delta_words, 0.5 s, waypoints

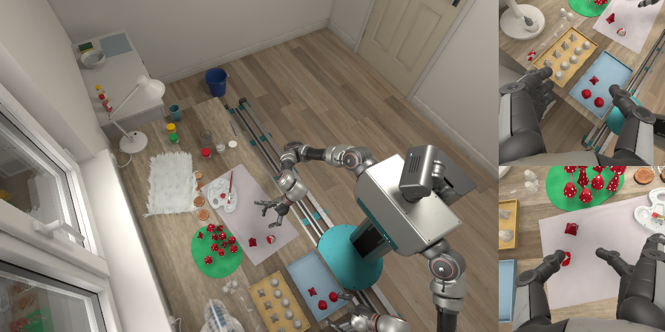R 83 1392 534, -55 78 -30, -46 2 89, 48, tips 0 -36 145, 23 98 133, 0 29 146, -23 98 133. L 333 1283 123, -60 73 32, 45 -2 89, 88, tips 0 54 146, 23 -52 147, 0 -52 147, -23 -52 147. Base. Camera 1523, 0 86 52, 100 0 0

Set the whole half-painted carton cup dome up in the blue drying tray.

R right 25 down 69 near 55 tipaway 3 cw 2 tipright 4 close 1t500503499i500504496m500502500r500504496 L right 31 down 42 near 26 ccw 8 tipright 4 open 1t500501499i500500500m500500500r500500500 B500500500
